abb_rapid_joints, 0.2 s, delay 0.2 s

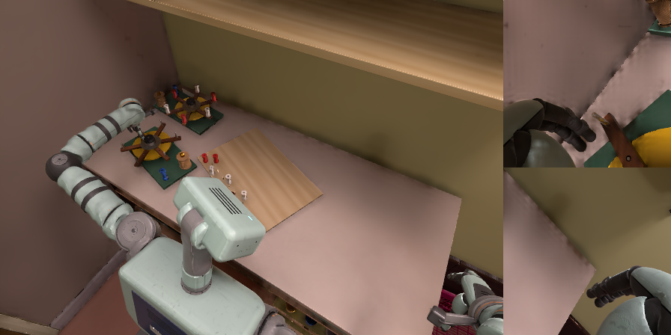R joints -66 89 133 104 155 -123 59, 325 -454 333, 0 0 -100, 100 0 0, 81, tips 13 -10 103, 18 89 104, 3 90 105. L joints 118 114 -105 92 98 -97 114, 463 651 90, 0 -1 -100, -15 -99 1, 60, tips 11 3 103, 20 -70 105, 5 -71 105. Torso joints 112. Base. Camera 25 -220 919, 51 35 -79, 53 -84 -3
T_ROB_R: MoveAbsJ [-65.8,88.6,133.2,103.6,155.5,-123.4,58.8], vmax, fine, tool0;
T_ROB_R: g_MoveTo 80.6;
T_ROB_R: Set_thumb [12.6,-10.3,103.3];
T_ROB_R: Set_index [17.8,89.0,104.3];
T_ROB_R: Set_middle [3.4,89.6,105.3];
T_ROB_L: MoveAbsJ [118.2,114.4,-105.0,92.0,97.5,-96.6,114.1], vmax, fine, tool0;
T_ROB_L: g_MoveTo 60.4;
T_ROB_L: Set_thumb [11.0,2.8,102.9];
T_ROB_L: Set_index [19.9,-69.9,105.1];
T_ROB_L: Set_middle [5.1,-70.7,105.5];
Set_torso [112.0];
Set_base [0.0,0.0,0.0];

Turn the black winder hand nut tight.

T_ROB_R: MoveAbsJ [-65.8,88.6,133.1,103.7,155.4,-123.3,58.8], vmax, fine, tool0;
T_ROB_L: MoveAbsJ [118.2,114.5,-105.0,92.5,97.5,-96.6,114.2], vmax, fine, tool0;
T_ROB_L: g_MoveTo 61.0;
T_ROB_L: Set_thumb [9.3,4.7,100.7];
T_ROB_L: Set_index [20.4,-69.9,105.1];
T_ROB_L: Set_middle [5.1,-70.8,105.5];
Set_base [0.0,-0.1,0.0];
